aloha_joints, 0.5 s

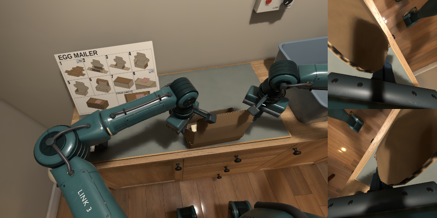R joints 107 36 -109 106 -77 79 -73, 433 -133 164, -3 0 -100, 65 76 -2, 2. L joints 96 38 -94 109 96 -88 116, 419 127 166, -1 -1 -100, -71 70 0, 2. Torso joints 361. Base. Camera 163 174 718, 53 2 -85, -10 -99 -8
[1.684, 0.667, -1.649, 1.907, 1.667, -1.531, 2.027, 0.02, 1.872, 0.626, -1.894, 1.845, -1.347, 1.383, -1.282, 0.02, 0.361, 0.000, 0.000, 0.000]

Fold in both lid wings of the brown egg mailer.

[1.591, 0.478, -1.596, 1.548, 1.787, -1.642, 1.174, 0.03, 1.742, 0.427, -1.822, 1.478, -1.206, 1.537, -2.134, 0.03, 0.361, 0.000, 0.000, 0.000]
